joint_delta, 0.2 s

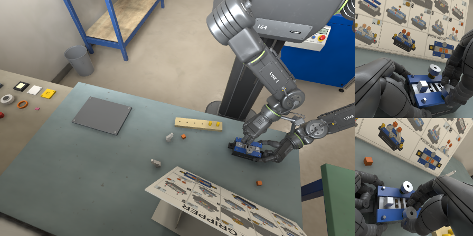R joints 100 -2 -130 95 70 -76 142, 490 -2 63, -1 0 -100, 79 -62 0, 21, tips 13 22 105, 20 55 105, 5 56 105, -8 35 47, -19 34 43. L joints 51 44 -90 97 -16 -10 147, 511 34 29, 0 -85 -53, -100 0 0, 35, tips 13 -7 104, 13 -72 105, 5 -37 53, -8 -36 47, -18 -35 43. Torso joints 781. Base. Camera 855 -163 677, -52 -17 -84, -30 95 -1

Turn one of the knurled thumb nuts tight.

R507599490611286633303505t499498499i500503500m500503500r500500500l501501500 L500500500501500500500485t501487499i501514499m500500500r500500500l501500501 B500500500
